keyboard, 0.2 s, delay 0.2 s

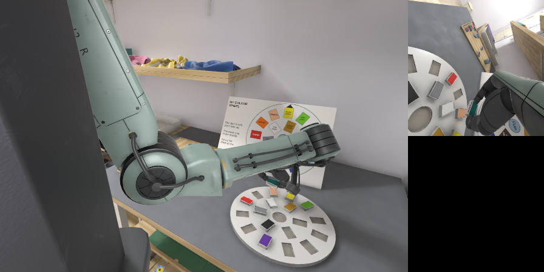R 220 404 559, 35 87 36, -72 0 70, 20, tips 20 29 149, 20 82 150, 8 54 76, -13 52 68. Base. Camera 484, 0 40 91, 100 0 0

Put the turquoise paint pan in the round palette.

> d25 f11 s44 k1 q2 j1 x15
